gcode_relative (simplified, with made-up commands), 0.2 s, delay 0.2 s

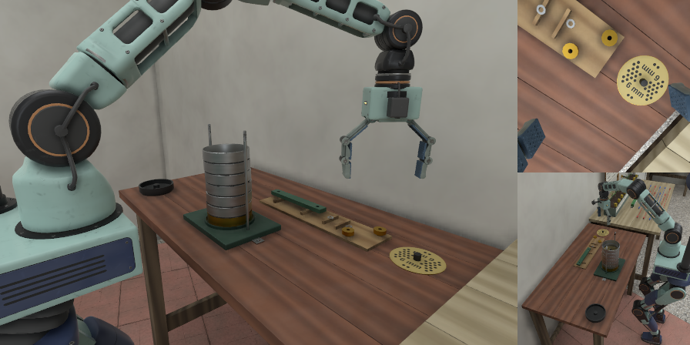R 573 -212 176, -1 0 -100, 76 -65 -1, 138. Base. Camera -24 -561 373, 59 76 -27, 79 -62 -2

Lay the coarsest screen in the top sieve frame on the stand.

G91 G1 X12.4 Y-25.0 Z-27.0
